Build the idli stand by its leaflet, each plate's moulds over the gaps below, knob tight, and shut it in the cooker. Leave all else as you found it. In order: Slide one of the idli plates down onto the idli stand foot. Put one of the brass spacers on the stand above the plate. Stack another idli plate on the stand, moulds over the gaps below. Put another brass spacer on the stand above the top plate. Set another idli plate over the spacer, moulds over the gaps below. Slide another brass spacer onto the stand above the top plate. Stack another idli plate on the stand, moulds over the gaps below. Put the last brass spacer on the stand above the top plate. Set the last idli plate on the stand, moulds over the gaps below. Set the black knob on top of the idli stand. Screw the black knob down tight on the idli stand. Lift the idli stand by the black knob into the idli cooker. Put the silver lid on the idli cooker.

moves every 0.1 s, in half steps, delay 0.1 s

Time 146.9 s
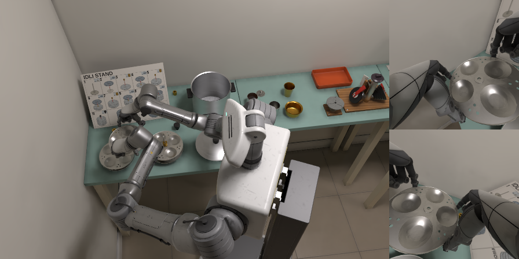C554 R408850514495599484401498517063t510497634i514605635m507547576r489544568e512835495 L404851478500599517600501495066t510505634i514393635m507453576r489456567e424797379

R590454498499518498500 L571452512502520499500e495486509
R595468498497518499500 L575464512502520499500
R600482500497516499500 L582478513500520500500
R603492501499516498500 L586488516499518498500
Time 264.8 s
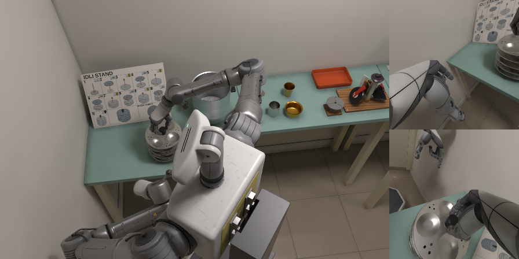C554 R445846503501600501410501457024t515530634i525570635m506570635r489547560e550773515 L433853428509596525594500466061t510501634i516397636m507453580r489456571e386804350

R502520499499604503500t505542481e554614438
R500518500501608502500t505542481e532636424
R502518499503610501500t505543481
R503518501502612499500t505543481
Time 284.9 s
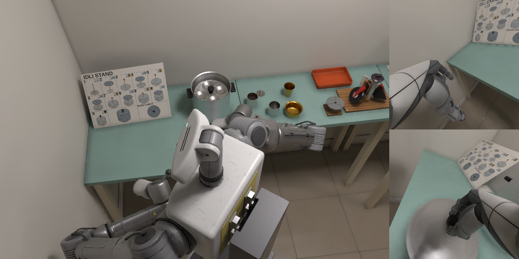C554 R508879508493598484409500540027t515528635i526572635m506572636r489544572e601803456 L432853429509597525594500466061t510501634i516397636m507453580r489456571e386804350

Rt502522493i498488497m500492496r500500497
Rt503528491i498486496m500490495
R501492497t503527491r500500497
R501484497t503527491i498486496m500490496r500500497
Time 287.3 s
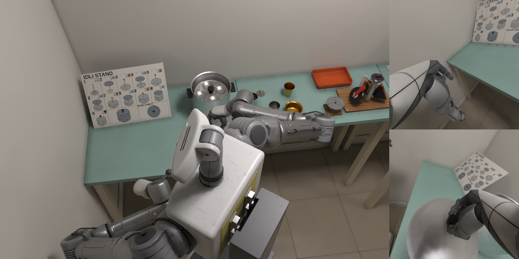C554 R508849509493599484409500541023t515531634i527569636m506571635r489546560e609787461 L432853429509597525594500466061t510501634i516397636m507453580r489456571e386804349

R500386500t504534486e514444524
R501386497t504534486i496481493
R499388498t504534486
R499392503t504534486
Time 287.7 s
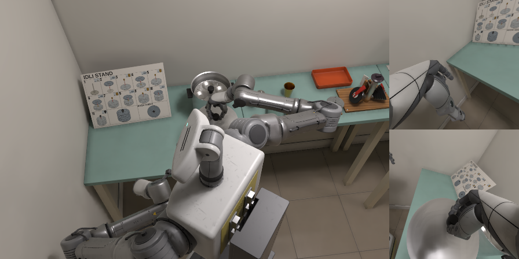C554 R508826509493599484409500541023t515531634i527569636m506571635r489546560e612775465 L432853429509597525594500466061t510501634i516397636m507453580r489456571e386804350

R496400511t504534486
R487422533t504534486
R478448555t504534486
R471472581t504534486
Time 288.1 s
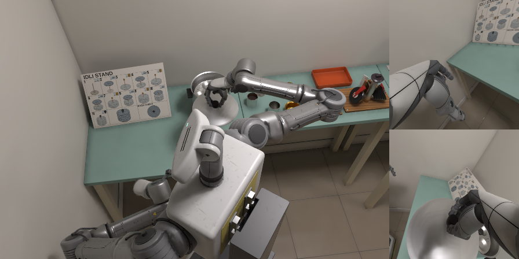C554 R507808514493599484409500540023t515531634i527569636m506571635r489546560e610766473 L432853428509596525594500466061t510501634i516397636m507453580r489456571e386804350

R464488595t504534486
R463496601t504534486
R464498600t504534486
R470502597t504534486
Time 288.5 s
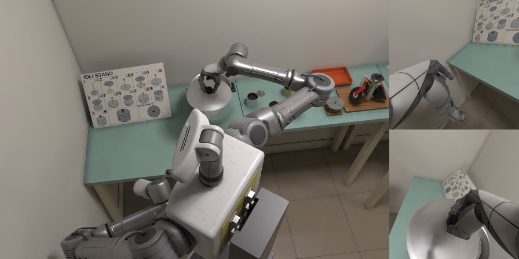C554 R499806533493598483408501540023t515531634i527569636m506571635r489546560e600761488 L432853429509597525594500466061t510501634i516397636m507453580r489456571e386804350

R481512592t504534486
R503530583t504534486
R524548575t504534486
R539560566t504534486
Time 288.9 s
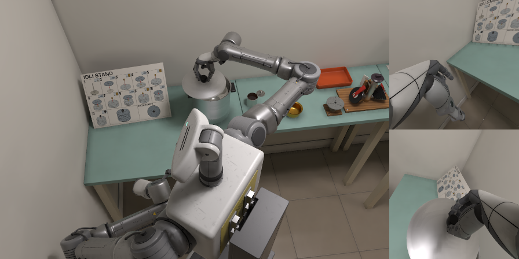C554 R496809550493598483408501540023t515531634i527569636m506571635r489546560e592759495 L432853429509597525594500466061t510501634i516397636m507453580r489456571e386804349

R544562554t504534486
R536550538t504534486
R525532523t504534486
R512514510t504534486
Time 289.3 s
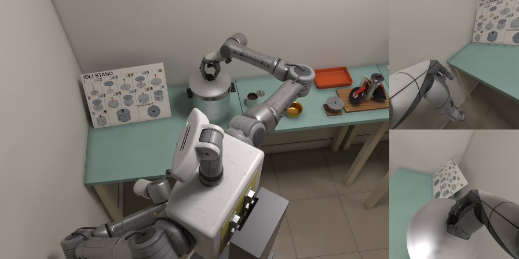C554 R504822563493598483408500540023t515531634i527569636m506571635r489546560e589766497 L433853429509597525594500466061t510501634i516397636m507453580r489456571e386804349

R504504500t504534486
Rt504534486
Rt504534486
Rt504534486
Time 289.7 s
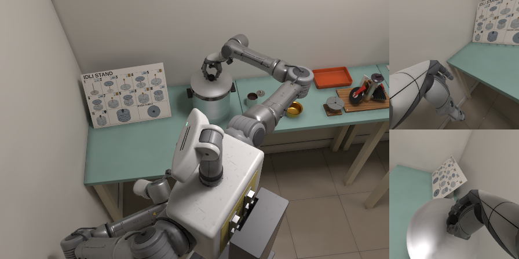C554 R505823564493598484409500540023t515531634i527569636m506571635r489546560e589767497 L432853429509597525594500466061t510501634i516397636m507453580r489456571e386804349

Rt504534486
R501496497t504534486i496480493 L502498499
Rt504534486 L507496510500502500500
Rt504534486 L512492525500504500500
Rt504534486 L523488551500508500500e515492553
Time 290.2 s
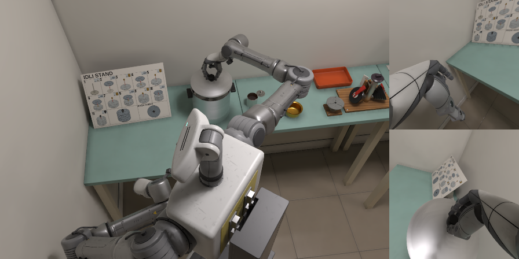C554 R505823564493598484409500540023t515531634i527569636m506571635r489546560e589767497 L434853431509597524593500464061t510501634i516397636m507453580r489456571e387804352

Rt504534486 L533482571500510500500e519488571
Rt504534486 L541480583500512500500e526486581
Rt504534486 L543478588500514500500e531484581
Rt505534486 L542476591502514499500e533480580
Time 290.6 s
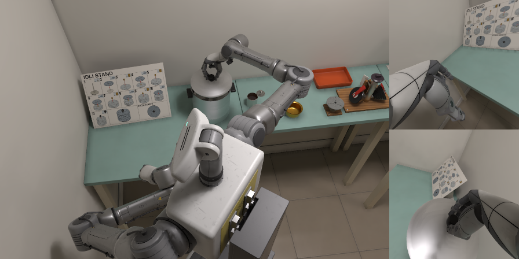C554 R505824564493598484409500540023t515531634i527569636m506571635r489546560e589767497 L440850445511597523591500458061t510501634i516397636m507453580r489456571e391802363

Rt505534486i495480493 L541476589502514499500e534478579
Rt505534486 L541478589502514499500e537478575
Rt505534486 L541476589503514501500e541474574
Rt505534486 L542476591503514501500e544472572
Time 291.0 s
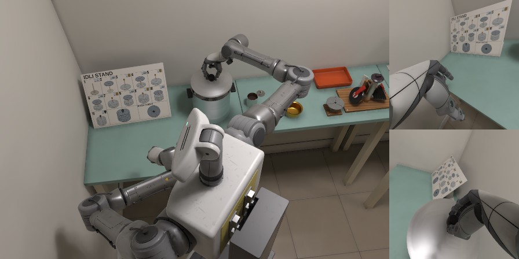C554 R505823564493598484409500540023t515531634i525570636m506571635r489546560e589766497 L450845467513597521586500448061t510501634i516397636m507453580r489456571e399797382

Rt504534486 L542478591502514499500e543466570
Rt504534486 L542478591502514499500e536438578
Rt504534486 L541476589502514499500e534408588
Rt504534486 L540476585503514501500e540400585
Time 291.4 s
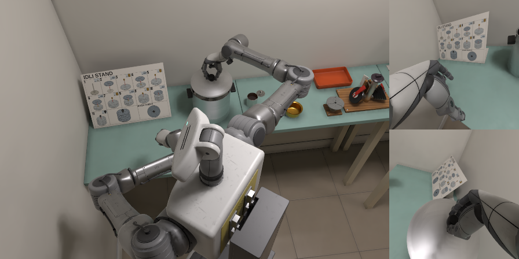C554 R505824564493598484409500540023t515531634i525570636m506571635r489546560e589766497 L459842486516597520580499440061t510501634i516397636m507453580r489456571e407785398

Rt504534486 L534478579502512499500e546426567
Rt504534486 L527482560502510499500e542460544
Rt504534486 L518488536e529484523
Rt504534486 L508492516e519488515
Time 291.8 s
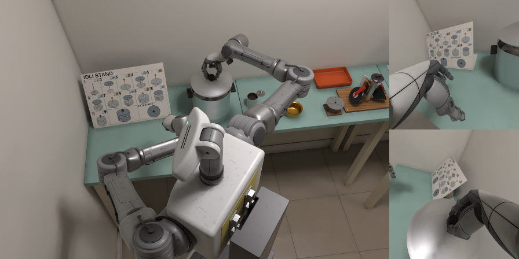C554 R505824565493598484409500540023t515531634i525570636m506571635r489546560e589766497 L464839499517597519576499435061t510501634i516397636m507453580r489456571e414775407

Rt504534486 Le510484511
Rt504534486 L499498498
Rt504534486 L499498498500502500500
Rt504534486 L501498497
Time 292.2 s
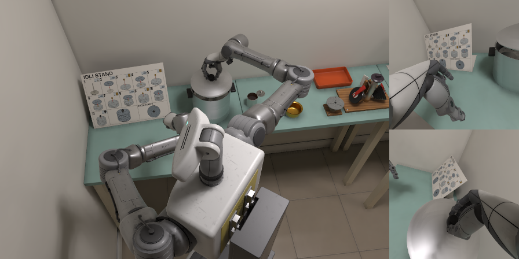C554 R505823564493598484409500540023t515531634i525570636m506571635r489546560e589766497 L465838500517597519576500435061t510501634i516397636m507453580r489456571e415772409

Rt503534486
Rt503534486 L500498496
Rt503534486
Rt503534486
Rt503534486 L498496496
Rt503534486
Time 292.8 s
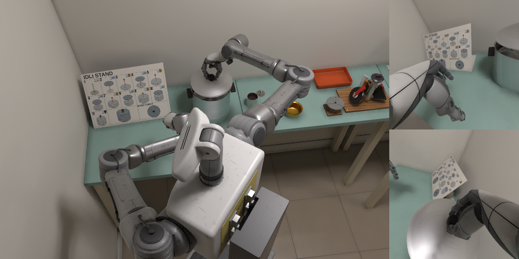C554 R505823564493598484409500540023t515531634i525570636m506571635r489546560e589766497 L465838500517597519575500434061t510501634i516397636m507453580r489456571e415772409

Rt503534486 L500496496
Rt503534486
Rt503534486
R501498497t503534486
R499504498t503534486
R499512498t503534486m500485494
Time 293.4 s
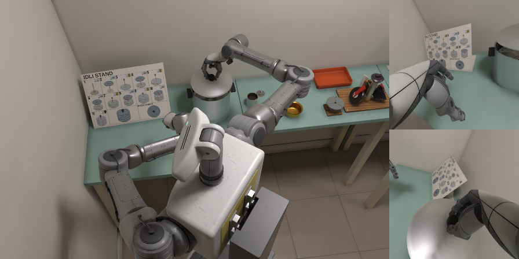C554 R505824565493598484409500540023t515531634i525570636m506571635r489546560e589767497 L465838500517597519575500434061t510501634i516397636m507453580r489456571e415772409

R496520497498500501500t502534486
R495522498t502534486
R496520497t502534486
R499516498t502534486
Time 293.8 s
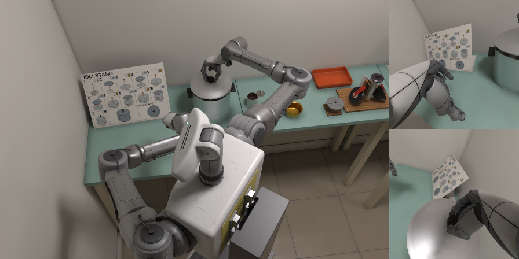C554 R504828565493598483409500540023t515531634i525570636m506571635r489546560e587769497 L465838500517597519575500434061t510501634i516397636m507453580r489456571e415772409

R500512496t502534486
R502508495t502534486
R502504495t502534486 L500498496
R501502497t502534486
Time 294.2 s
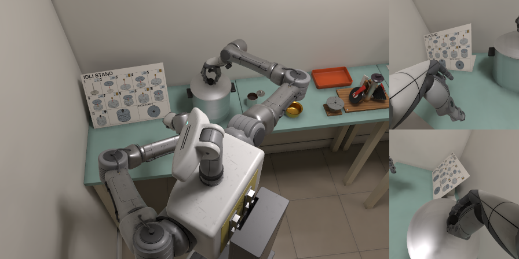C554 R504831565492598483409500540023t515531634i525570636m506571635r489546560e587771497 L465838500517597519575500434061t510501634i516397636m507453580r489456571e415772409

Rt502534486
Rt502534486
Rt502534486
Rt502534486
Rt500518495i499490497m500492497
R503498496t500500501i500499500m500499500
R502492495t500499500i500501500m500501500
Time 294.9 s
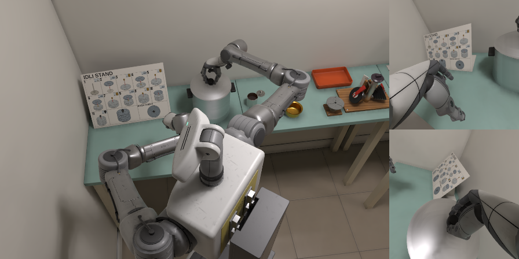C554 R504831565492598483409500540023t515531634i525570636m506571635r489546560e586771497 L465838500517597519575500434061t510501634i516397636m507453580r489456571e415772409

R502480495e500486504
R501458497t500501499i499501500m500501500e501474506
R504434500t500500499i499501500m500501500
R511418508t500497500i500503500m500503500r500500501
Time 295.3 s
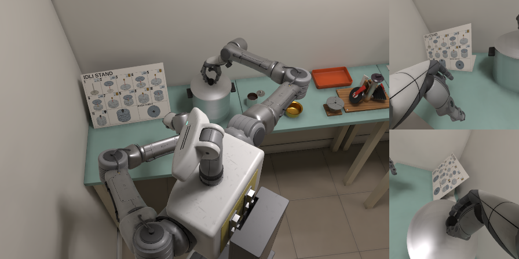C554 R504826565492598483409500540027t515529634i525572636m506572635r489546560e588766498 L465838500517597519575500434061t510501634i516397636m507453580r489456571e415772409

R521412521t499494500i500507500m500507500r500498505
R529414532t499492500i501509499m501510500r500497507
R535418539t498490500i500510499m501511500r500498507
R533430535t498490500i500510500m501511500r500499505
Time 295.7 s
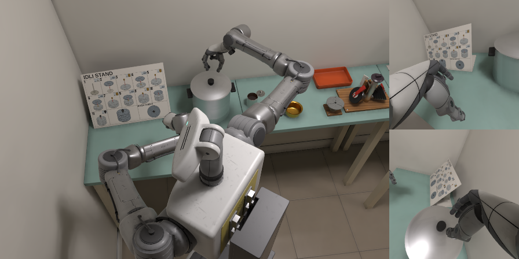C554 R509810570492598483409500540042t514522634i525580635m506581635r489544566e587759500 L465838500517597519575500434061t510501634i516397636m507453580r489456571e415772409

R523448524t499492500m500507500r500500504
R514470511i500504500m500503500
R505484502
Rm500499500
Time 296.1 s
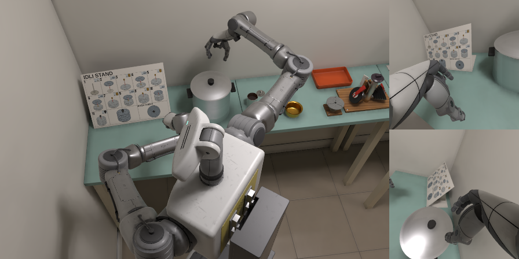C554 R513801576492598483409500540060t512513634i525588636m507589635r489543571e586756501 L465838500517597519575500434061t510501634i516397636m507453580r489456571e415772409

hold
R503498496
hold
hold
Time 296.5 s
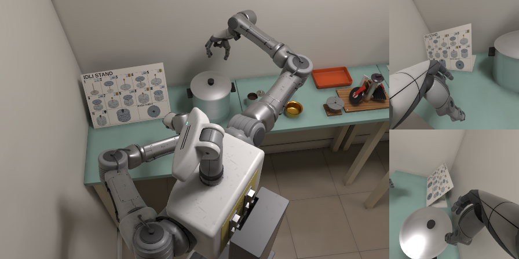C554 R513800576493598483409500540060t512513634i525589635m507589635r489543571e586756501 L465838500517597519575500434061t510501634i516397636m507453580r489456571e415772409

hold
hold
R501498493
hold
R501496493
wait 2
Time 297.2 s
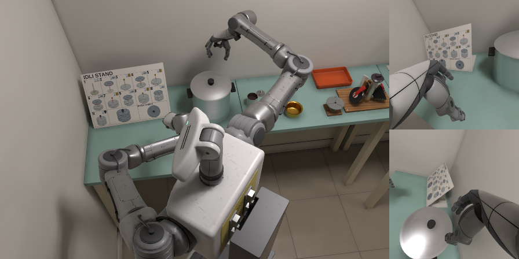C554 R513800576493598483409500540060t512513634i525589635m507589635r489543571e586756501 L465838500517597519575500434061t510501634i516397636m507453580r489456571e415772409

hold
hold
hold
hold
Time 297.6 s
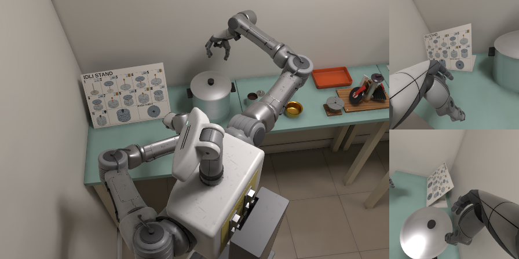C554 R513800576493598483409500540060t512513634i525589635m507589635r489543571e586756501 L465838500517597519575500434061t510501634i516397636m507453580r489456571e415772409

hold
hold
hold
hold
